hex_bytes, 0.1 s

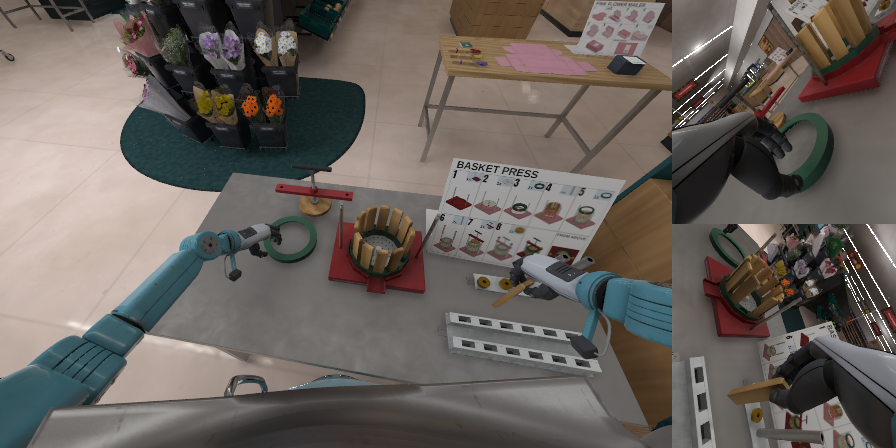R 400 495 211, 23 96 14, -39 -4 92, 7, tips 15 35 124, 24 57 126, 6 57 125. L -200 642 397, 15 97 18, -62 23 -75, 36, tips 15 -22 124, 24 -72 125, 7 -72 125. Base. Head -3 53. Camera 695, 0 80 60, 100 0 0

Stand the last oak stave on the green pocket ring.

89F8F57CD7F68087ABFFF800800800800800800800800800800800800800800800A04800800800800800800800800800800800800800800
